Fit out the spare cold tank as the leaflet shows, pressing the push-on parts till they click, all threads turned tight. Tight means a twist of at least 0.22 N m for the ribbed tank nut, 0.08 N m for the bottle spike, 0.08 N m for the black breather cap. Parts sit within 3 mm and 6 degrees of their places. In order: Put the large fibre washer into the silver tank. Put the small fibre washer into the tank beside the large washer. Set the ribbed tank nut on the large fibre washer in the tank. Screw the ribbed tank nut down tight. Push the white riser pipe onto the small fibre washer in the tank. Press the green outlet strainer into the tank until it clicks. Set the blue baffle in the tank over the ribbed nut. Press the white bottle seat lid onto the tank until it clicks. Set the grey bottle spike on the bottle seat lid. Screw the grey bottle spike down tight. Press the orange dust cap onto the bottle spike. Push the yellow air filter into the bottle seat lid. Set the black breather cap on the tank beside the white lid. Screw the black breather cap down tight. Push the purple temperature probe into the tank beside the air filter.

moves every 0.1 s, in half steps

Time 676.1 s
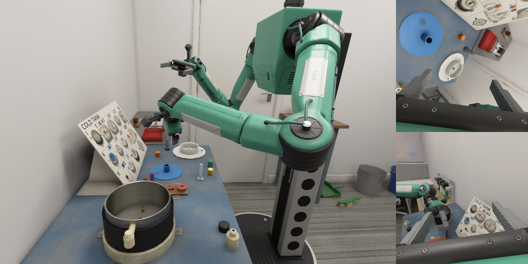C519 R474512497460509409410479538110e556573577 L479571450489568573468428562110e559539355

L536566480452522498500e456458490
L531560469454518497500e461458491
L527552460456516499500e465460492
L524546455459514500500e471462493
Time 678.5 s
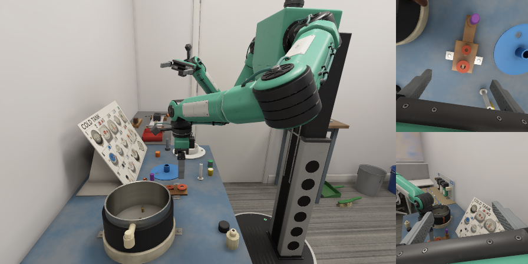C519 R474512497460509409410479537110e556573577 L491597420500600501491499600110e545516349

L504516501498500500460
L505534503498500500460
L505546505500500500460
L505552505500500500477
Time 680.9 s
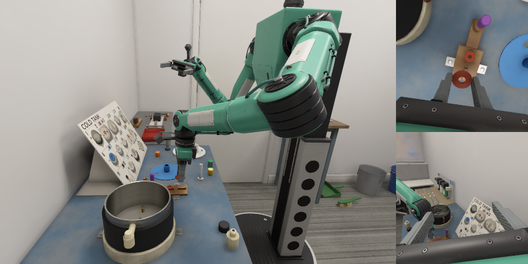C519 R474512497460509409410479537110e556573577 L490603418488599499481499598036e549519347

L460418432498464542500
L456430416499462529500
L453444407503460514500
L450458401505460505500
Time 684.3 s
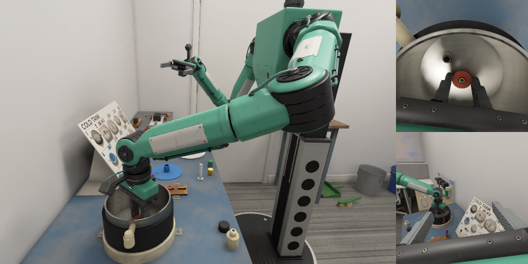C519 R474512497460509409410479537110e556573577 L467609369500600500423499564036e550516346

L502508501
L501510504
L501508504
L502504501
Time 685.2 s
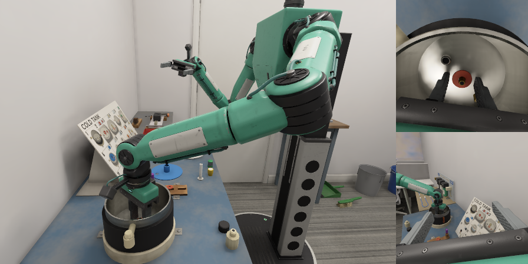C519 R474512497460509409410479537110e556573577 L467612369500600500423500564046e549518347

hold
hold
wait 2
L500476502
L501452504497502505500
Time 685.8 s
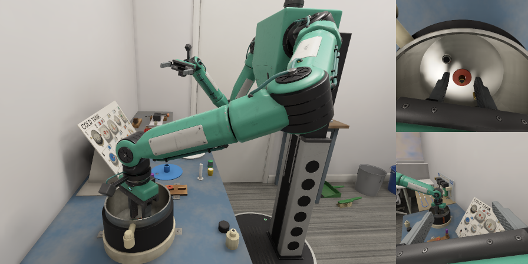C519 R474512497460509409410479537110e556573577 L467608369499600500423499564046e550517346

L501426510490508519500
L501410520483514531497
L504406540479520538500
L510416563481524538500
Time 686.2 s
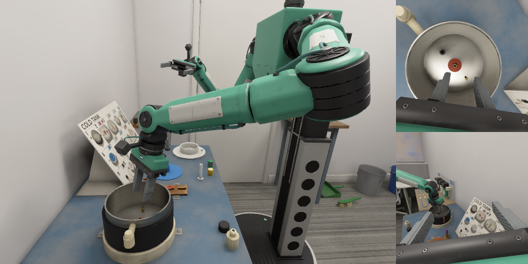C519 R475512497460509409410479537110e556573577 L468590375475596489433491573043e558509340

L518440586487526524500e508482492
L524464603494526508500
L529488612498526499500
L531508614500526492500
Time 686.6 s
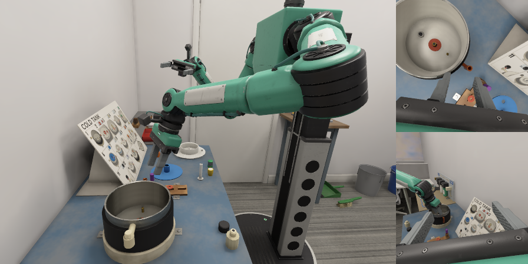C519 R474512497460509409410479537110e556573577 L473584397468594491449490585043e557508340

L536530608504526476500
L538548602507524461500
L534564584506520459500e433538554
L526572563505516464500
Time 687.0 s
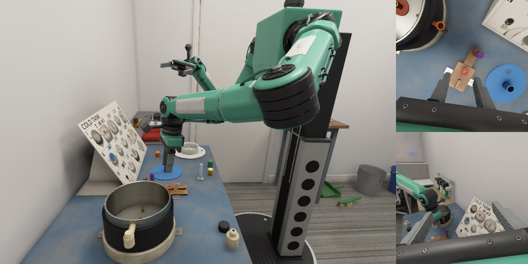C519 R474512497460509409410479537110e556573576 L480596417492600499463498593043e544516349

L516562537502508477500
L508544516
L505522505500500498500
L504506501
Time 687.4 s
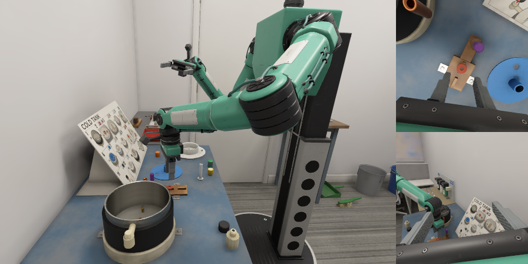C519 R474512497460509409410479537110e556573577 L481604421500600499465501593043e540521355

hold
hold
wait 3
L502498500
hold
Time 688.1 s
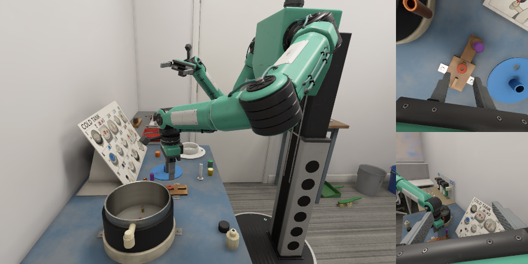C519 R474512497460509409410479537110e556573577 L481604420500600499465501594043e540521355

hold
hold
L502512501
L502530501
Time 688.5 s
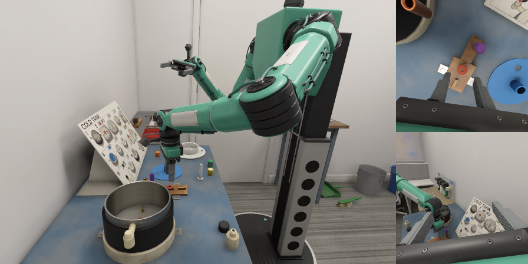C519 R474512497460509409410479537110e556573577 L481607420500600499465501593043e540522355

L502542501
L500546502
L500540502
L502528501
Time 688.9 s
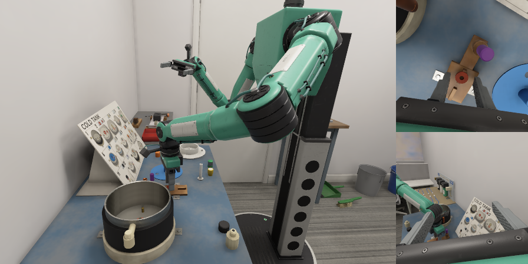C519 R474512497460509409410479537110e556573577 L481616420500600499465501594043e540526358

L502512500
hold
L502498501
L502498501500500500478
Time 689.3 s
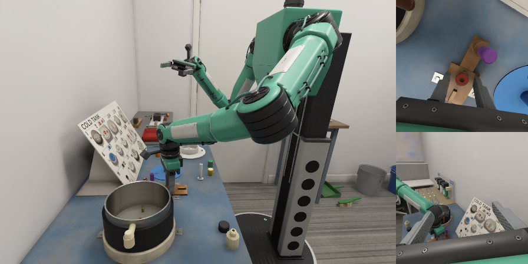C519 R474512497460509409410479537110e556573577 L481617420500600499465501594043e540527358

hold
hold
L502498501500500500496
hold
L502498501500500500496
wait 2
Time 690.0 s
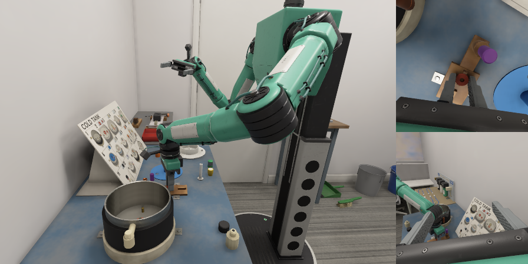C519 R474512497460509409410479537110e556573577 L481617420500600499465501594023e540527358

L500476500500500502500
L499450496499498504500
L492430484501484518500
L483420473500470533500e532462457
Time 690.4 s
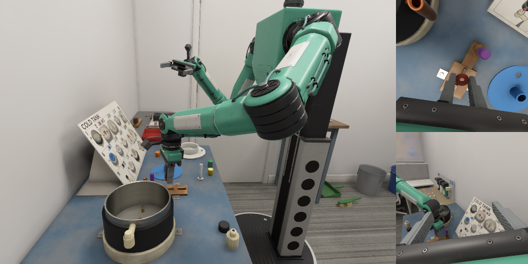C519 R474512498460509409410479537110e556573577 L480606418490600499457497590023e542523354

L478418460502462539500
L473422451504458538500
L472422437505450530500
L471420425508446516500
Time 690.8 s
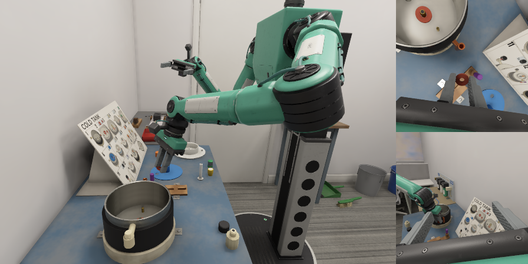C519 R474512497460509409410479537110e556573577 L474591408469595495435482574023e552516345

L467430411512444507500
L466446406514444498500
L474480414514448484500
L482516430517456469500e476498510
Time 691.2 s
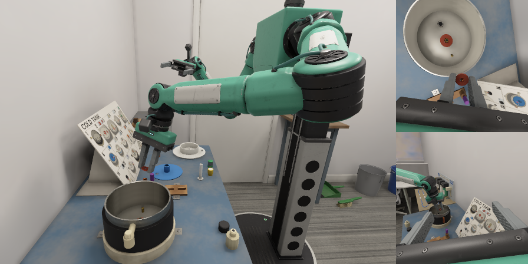C519 R474512497460509409410479537110e556573577 L467581386477597493408481535023e556510341

L490550453517464463500
L497568472514470465500
L503566489509482477500
L503548497503494489500
